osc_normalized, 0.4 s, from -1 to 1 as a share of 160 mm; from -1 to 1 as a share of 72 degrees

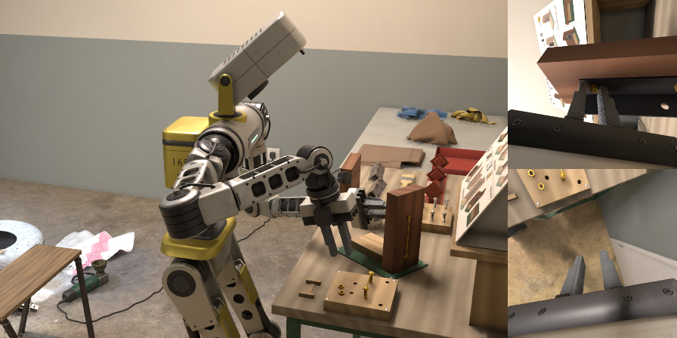R 385 -360 1053, 30 -1 -95, 93 -23 30, 24. L 487 42 985, 94 -30 15, 24 26 -94, 18. Base. Camera 477 -1584 1667, -21 92 -33, 97 22 0

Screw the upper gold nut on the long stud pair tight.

[0.000, 0.000, 0.000, 0.000, 0.000, 0.000, 0.56, 0.001, -0.003, 0.014, -0.410, 0.366, -0.001, 0.67, 0.000, 0.000, 0.000]
